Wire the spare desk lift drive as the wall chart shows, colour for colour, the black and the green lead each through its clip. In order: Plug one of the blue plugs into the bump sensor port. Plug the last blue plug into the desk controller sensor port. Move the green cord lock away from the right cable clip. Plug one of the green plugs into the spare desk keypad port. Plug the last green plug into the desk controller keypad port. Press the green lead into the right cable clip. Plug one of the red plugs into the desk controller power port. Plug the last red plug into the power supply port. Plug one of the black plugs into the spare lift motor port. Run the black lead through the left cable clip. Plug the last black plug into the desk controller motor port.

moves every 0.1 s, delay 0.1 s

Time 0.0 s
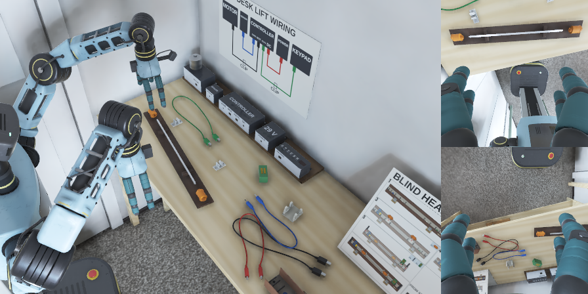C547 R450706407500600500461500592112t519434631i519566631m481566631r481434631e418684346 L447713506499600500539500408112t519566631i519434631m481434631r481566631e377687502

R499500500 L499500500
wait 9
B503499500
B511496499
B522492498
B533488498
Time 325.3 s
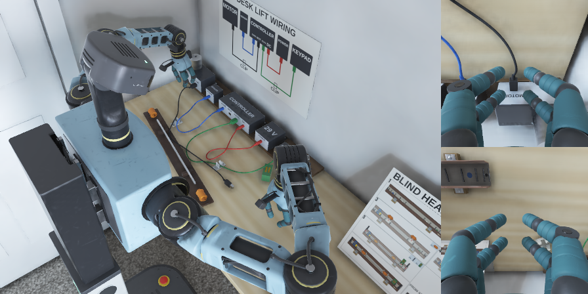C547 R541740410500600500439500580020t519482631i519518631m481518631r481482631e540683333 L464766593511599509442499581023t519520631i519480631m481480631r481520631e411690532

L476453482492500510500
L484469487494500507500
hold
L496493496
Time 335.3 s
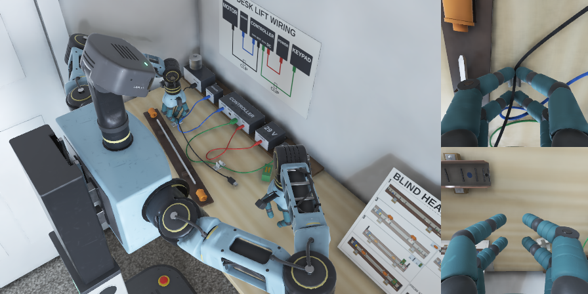C547 R541740410500600500439500580020t519482631i519518631m481518631r481482631e540683333 L458780551500600500583500555000t519509630i519493629m481494629r481506629e392692530

L498497501500538500500
L498498501500542500500
L498499500500544500500t500493497i500510496m500508497r500492497
L498499499500545500500
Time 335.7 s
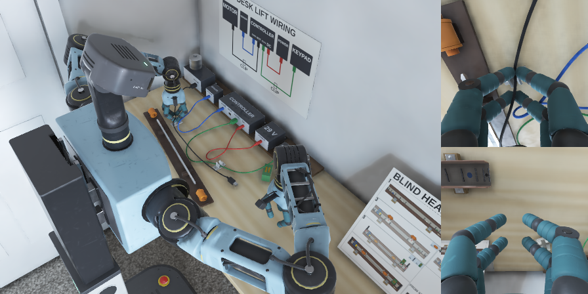C547 R541740410500600500439500580020t519482631i519518631m481518631r481482631e540683333 L457779552500600500598500519000t519509630i519493630m481494629r481506629e391693529

L498499499500538500500
L499499499500525500500t500492497
Lr500492496
hold
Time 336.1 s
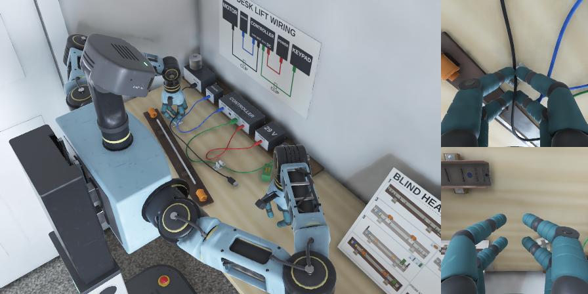C547 R541740410500600500439500580020t519482631i519518631m481518631r481482631e540683333 L457779552500600500598500481000t519509630i519493630m481494629r481506629e391693529

hold
Lm500509496
Li500511495
Lr500491496
Lt500494497i500509496m500507497r500493497
Lt500499499i500502499m500500499r500500499
Lt500506500i500493501m500492501r500508501
Lt500508501i500490502m500489502r500511502
Lt500508501i500489502
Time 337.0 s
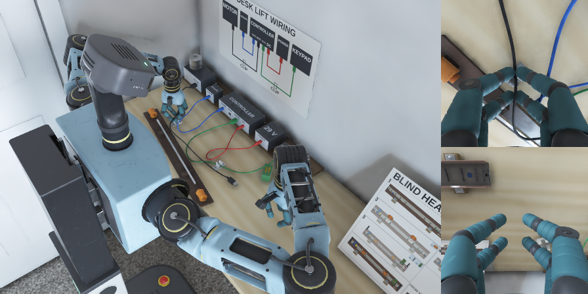C547 R541740410500600500439500580020t519482631i519518631m481518631r481482631e540683333 L457779552500600499598500479002t519510630i519492630m481492629r481508629e391693529

Li500494500
Lt500501500i500498500
Lr500501500
hold
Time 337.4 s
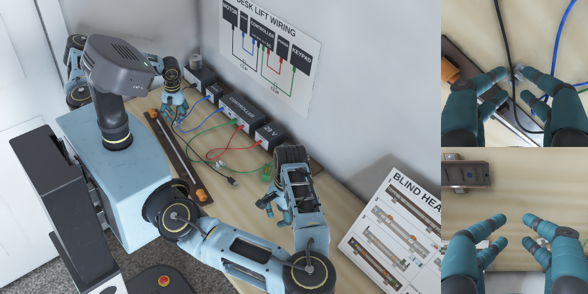C547 R541740410500600500439500580020t519482631i519518631m481518631r481482631e540683333 L457779552500600500598500479019t519517631i519483631m481484631r481516631e391693529

hold
L499501500496498501500
L499502501491496502500e512498504
L499502502486495503500
L499502503484495503500
L499502503484495502500
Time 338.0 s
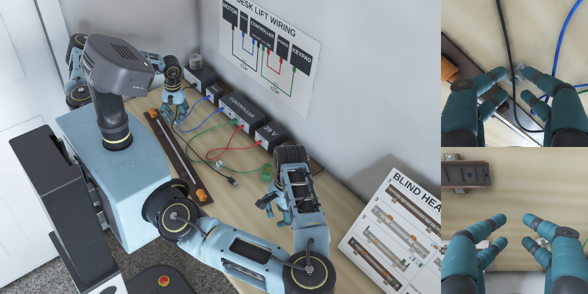C547 R541740410500600500439500580020t519482631i519518631m481518631r481482631e540683333 L457780552498600492598500482018t519517631i519483631m481483631r481517631e393693530

L499502502485495502500
L499502501489496501500
hold
hold
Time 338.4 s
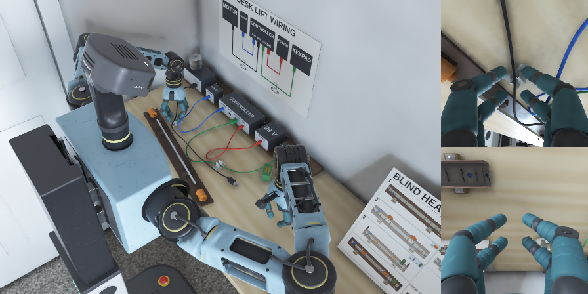C547 R541740410500600500439500580020t519482631i519518631m481518631r481482631e540683333 L456781552497597476599500487018t519517631i519483631m481483631r481517631e399694531

hold
L500499499
Lt500495500i500505500m500505500r500495500
hold
Lt500495500i500505500m500505500r500495500
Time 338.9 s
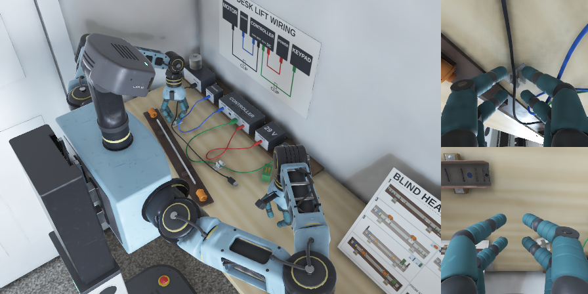C547 R541740410500600500439500580020t519482631i519518631m481518631r481482631e540683333 L456781552497596473599500488018t519517631i519483631m481483631r481517631e399694531

Lt500494500i500505500m500505500r500495500
Lt500495500i500505500m500505500r500495500
Lt500494500i500505500m500505500r500495500
Lt500494500i500505500m500505500r500495500
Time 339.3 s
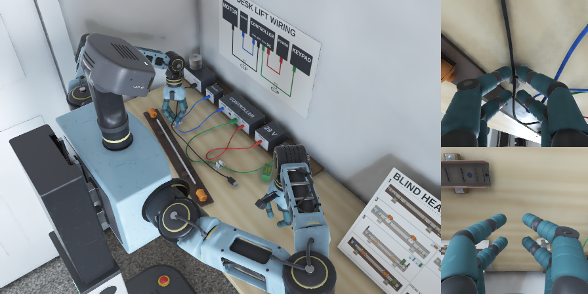C547 R541740410500600500439500580020t519482631i519518631m481518631r481482631e540683333 L456781552497596473599500488003t519509631i519490631m481490631r481510631e399694531

Lt500494500i500505500m500506500r500494500
Lt500494499i500506499m500507499r500493499
Li500507499m500508499r500492499
Lt500496498i500505498m500506497r500494497
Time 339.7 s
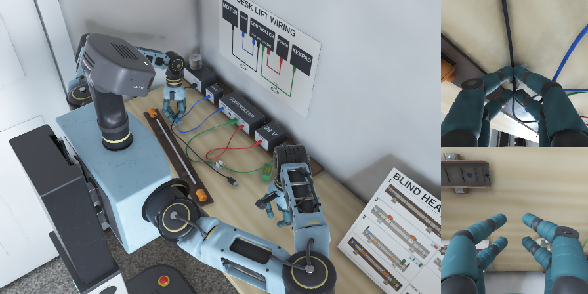C547 R541740410500600500439500580020t519482631i519518631m481518631r481482631e540683333 L457781552497596473599500488000t519505632i519492632m481491633r481509633e399694531

Lt500493497i500510496m500512495r500489495
Lt500489495i500515493m500517492r500483492
Lt500488494i500518491m500519491r500481491
hold
L499499499500498500500
L500499499500493500500
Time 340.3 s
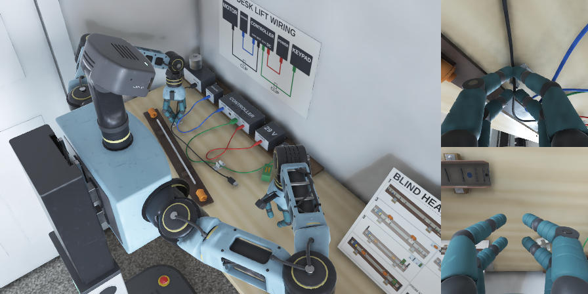C547 R541740410500600500439500580020t519482631i519518631m481518631r481482631e540683333 L456781552497596473599500488000t519503632i519492633m481491633r481508633e399694531

L500499499500486500500
L500499499500480500500
L500499499500477500500
L500499499500476500500
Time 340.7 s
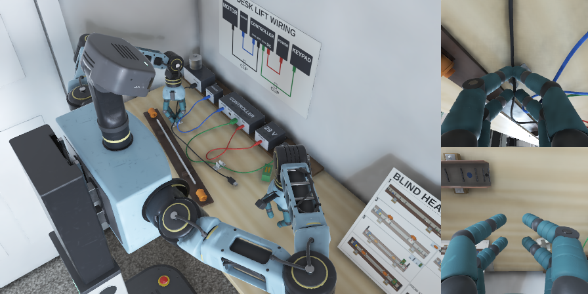C547 R541740410500600500439500580020t519482631i519518631m481518631r481482631e540683333 L457781552499596473600500496000t519503632i519492633m481491633r481508633e398694531

L500499499500477500500
L500499498500477500500
L500500498500476500500
L500500498500476499500
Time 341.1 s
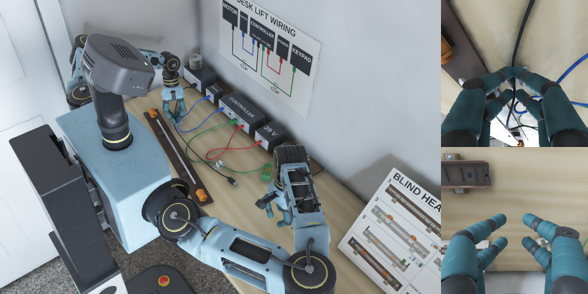C547 R541740410500600500439500580020t519482631i519518631m481518631r481482631e540683333 L457781552506596474597500524000t519503632i519492633m481491633r481508633e395694530

L500500497500476499500
L500500497500477500500
L500500497500478500500
L500499498500484500500
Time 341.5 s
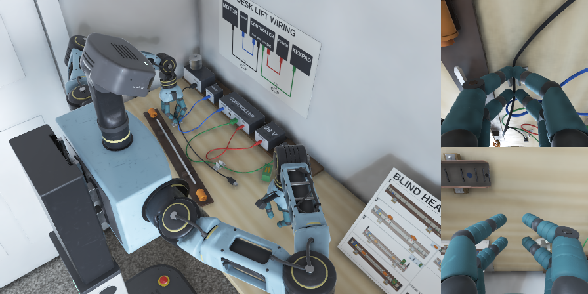C547 R541740410500600500439500580020t519482631i519518631m481518631r481482631e540683333 L457781552513596477588500548000t519503632i519492632m481491633r481508633e391694529

L500499498500490500500
hold
hold
hold
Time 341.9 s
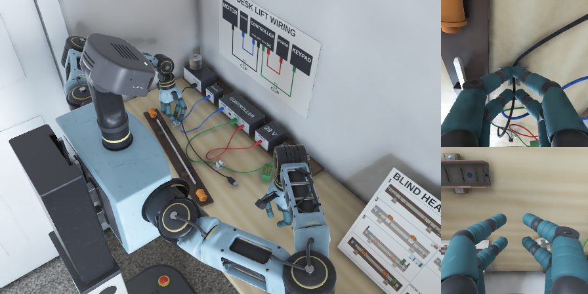C547 R541740410500600500439500580020t519482631i519518631m481518631r481482631e540683333 L458781552516596479580500560000t519503632i519493632m481491633r481508633e389694529

hold
L500503498504500503500
L500506498508500506500e506495503
L501509497512500509500
L501509498513500509500
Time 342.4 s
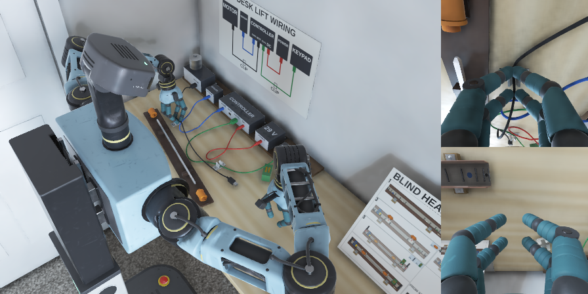C547 R541740410500600500439500580020t519482631i519518631m481518631r481482631e540683333 L458781552515597480579500561000t519503632i519493632m481491633r481508633e390694529

L501509498514500510500
L501508498513500509500
L500508499i500517492
hold
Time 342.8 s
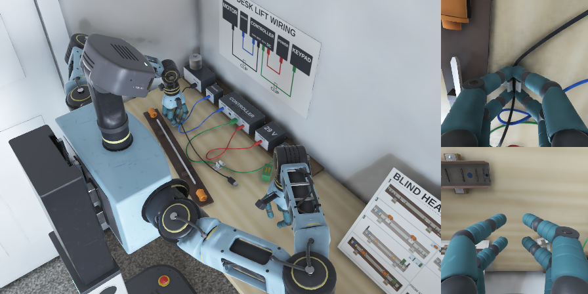C547 R541740410500600500439500580020t519482631i519518631m481518631r481482631e540683333 L458784551503600496579500561000t519503632i519493632m481491633r481508633e393692530

L499506500
hold
hold
hold
L499504500501500501500
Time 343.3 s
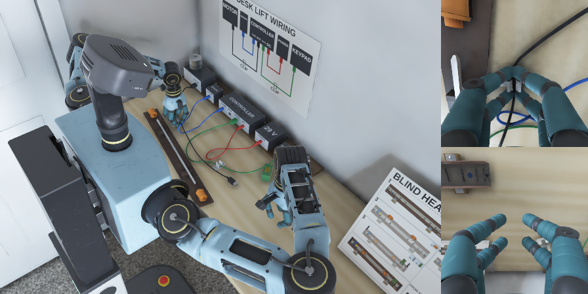C547 R541740410500600500439500580020t519482631i519518631m481518631r481482631e541683333 L458784551501600500580500561000t519503632i519493632m481491633r481508633e394692530

L499503500i500516492m500518491r500482491
L499502500t499496497i500510495m500511494r500489494
L499502500500500500500t499508499i500496498m500498497r500502497
Lt500514499i500487499m500489498r500512498
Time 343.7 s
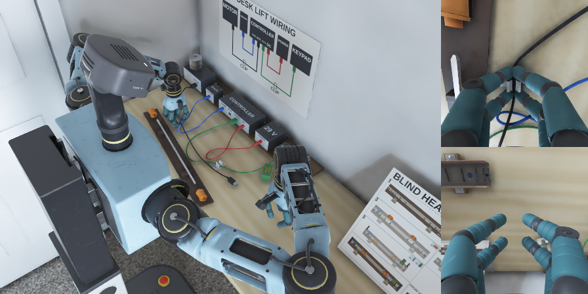C547 R541740410500600500439500580020t519482631i519518631m481518631r481482631e541683333 L458784551500600500580500561000t519504631i519493632m481491632r481508632e394692530

Lt500516500i500485499m500487499r500514499
Li500486500m500486500r500514500
Lt500508500i500489500m500490500r500510500
Lt500505500i500496500m500493500r500503500
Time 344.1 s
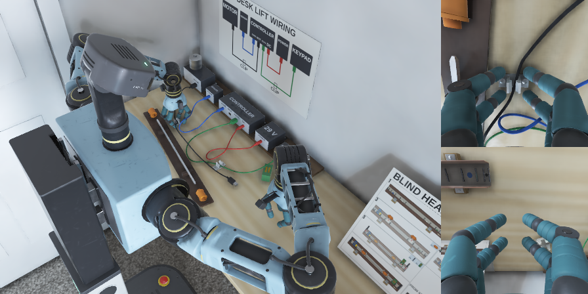C547 R541740410500600500439500580020t519482631i519518631m481518631r481482631e540683333 L458785551500600500580500561024t519520631i519479631m481479631r481521631e394692530

L499499500t500504500i500501500m500499500r500499500
L499494500t500498500i500504500m500504500r500496500
L499486500t500493499i500509498m500510498r500491498
L499478499t500489497i500512496m500514496r500488496
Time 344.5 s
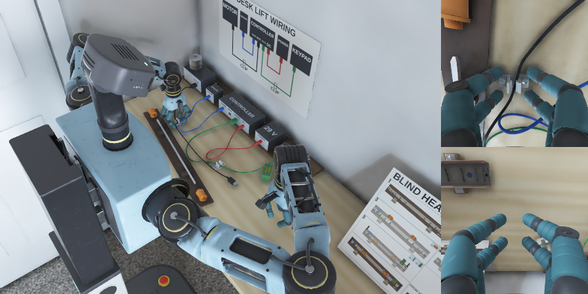C547 R541740410500600500439500580020t519482631i519518631m481518631r481482631e540683333 L458784551500600500580500561027t519522631i519479631m481478631r481521631e394692530

L499470499t500491497i500511496m500512496r500489496
L499457499t500504501i500495502m500496502r500505502
L500445499
L500443499
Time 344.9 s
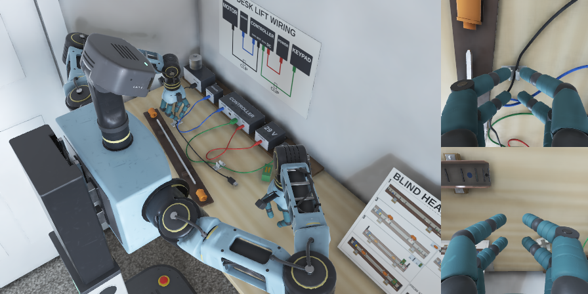C547 R541740410500600500439500580020t519482631i519518631m481518631r481482631e540683333 L458776551501600500580499561010t519514629i519488628m481488628r481512628e390691529

L500449499t500503501
L499465499
Lm500499500
hold
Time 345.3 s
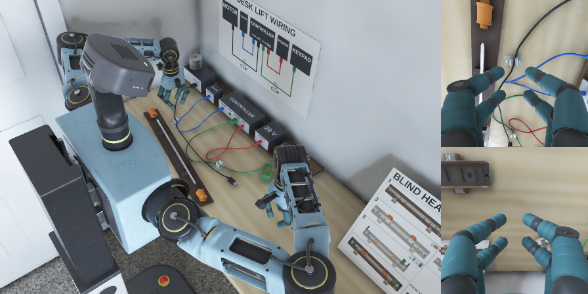C547 R541740410500600500439500580020t519482631i519518631m481518631r481482631e540683333 L458760551501600500580499561026t519521631i519479631m481480631r481521631e386689527

hold
hold
hold
L502502491501500501500t500498499i500503499m500503499r500496499
L505506482503501502500t500495499i500508498m500508498r500491498
